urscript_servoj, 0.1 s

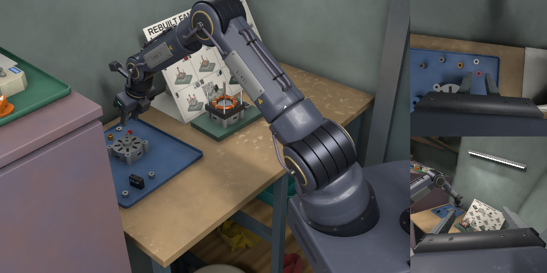R joints 11 -26 5 119 70 62 63, 348 -121 489, 55 83 -7, 78 -48 39, 110. L joints 12 46 -29 73 5 29 -1, 590 526 60, 36 24 -90, 55 -84 0, 30. Torso joints 568. Base. Camera -668 588 857, 80 -18 -58, -25 -97 -5
servoj([0.1873, -0.4502, 0.0831, 2.0784, 1.2296, 1.0745, 1.0946]) # right
rq_move(0) # right
servoj([0.2165, 0.7976, -0.5070, 1.2710, 0.0809, 0.4976, -0.0157]) # left
rq_move(186) # left
set_torso([0.568])
set_base([0.000, 0.000, 0.0000])

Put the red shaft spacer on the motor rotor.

servoj([0.2483, 0.8533, -0.4887, 1.2231, 0.0914, 0.4865, -0.0202]) # left
set_base([0.000, 0.000, -0.0005])
